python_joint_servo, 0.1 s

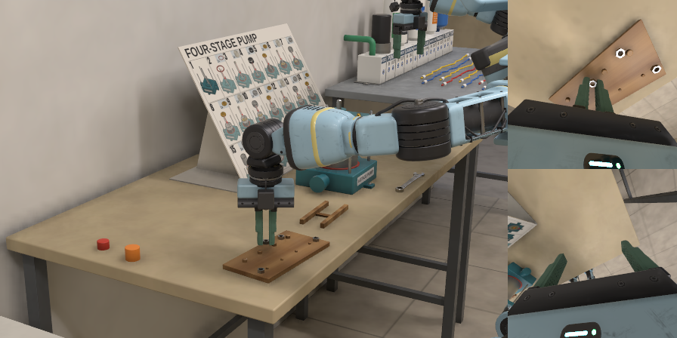R joints 139 56 -93 69 -84 108 -147, 554 -475 261, -1 0 -100, -35 -94 0, 101. L joints 117 75 -99 79 -89 81 -57, 485 576 35, -1 1 -100, -88 -48 1, 12. Torso joints 391. Base. Camera -204 1847 638, 47 -83 -30, -87 -49 0
right.servo_j([2.423, 0.982, -1.627, 1.200, -1.470, 1.880, -2.561])
right.gripper.move(0.101)
left.servo_j([2.037, 1.304, -1.721, 1.375, -1.549, 1.412, -0.997])
left.gripper.move(0.012)
torso.move(0.391)
base.move(0.000, 0.000, 0.000)

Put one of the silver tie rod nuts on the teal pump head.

right.servo_j([2.422, 0.981, -1.628, 1.199, -1.470, 1.880, -2.560])
left.servo_j([2.094, 1.332, -1.679, 1.437, -1.558, 1.509, -0.930])
left.gripper.move(0.000)
